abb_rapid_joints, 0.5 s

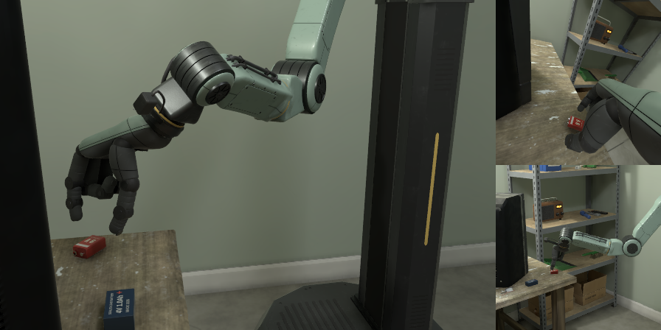R joints -51 31 76 -41 -89 90, 606 430 817, 24 19 -95, 77 -64 6, 37, tips 19 17 149, 19 95 150, 8 52 89, -13 48 80. Torso joints 574. Camera 522 1159 1106, -18 -94 -29, -98 19 0
MoveAbsJ [-50.9,31.0,75.8,-40.7,-89.1,90.3], vmax, fine, tool0;
g_MoveTo 37.3;
Set_thumb [19.1,17.3,148.6];
Set_index [19.1,94.9,150.2];
Set_middle [8.1,52.5,89.4];
Set_ring [-13.4,48.2,80.1];
Set_torso [574.4];

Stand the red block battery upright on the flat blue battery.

MoveAbsJ [-48.8,46.7,52.5,-39.5,-95.4,79.3], vmax, fine, tool0;
g_MoveTo 37.6;
Set_thumb [19.3,17.2,148.6];
Set_index [19.0,95.1,150.3];
Set_middle [8.1,52.5,89.3];
Set_ring [-13.3,48.2,80.3];
